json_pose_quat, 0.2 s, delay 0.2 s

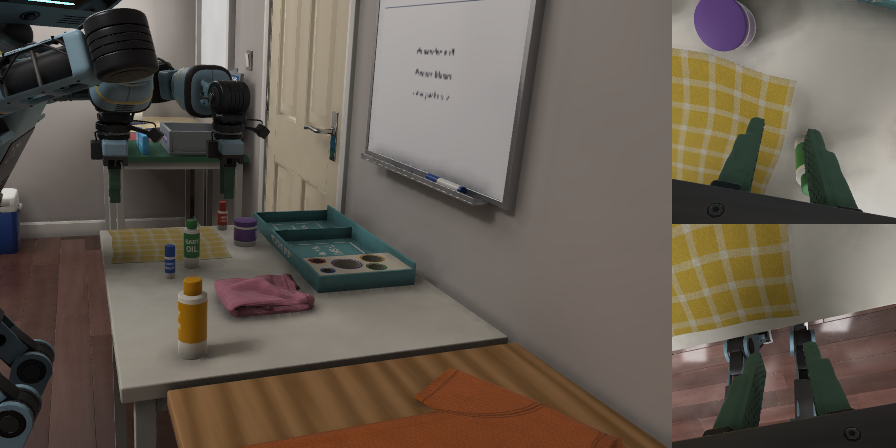R 311 -96 931, -2 4 -100, 10 -99 -4, 32. L 547 -81 936, 0 4 -100, 10 -99 -4, 33. Base. Camera 395 -1449 1248, 28 92 -26, 96 -27 7
{"right": {"position": [0.311, -0.096, 0.931], "rotation": [0.021, -0.998, -0.051, 0.007], "gripper": 0.032}, "left": {"position": [0.547, -0.081, 0.936], "rotation": [0.018, -0.999, -0.051, -0.001], "gripper": 0.033}, "base": [0.000, 0.000, 0.000]}

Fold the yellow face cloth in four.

{"right": {"position": [0.311, -0.097, 0.921]}, "left": {"position": [0.547, -0.082, 0.926]}}
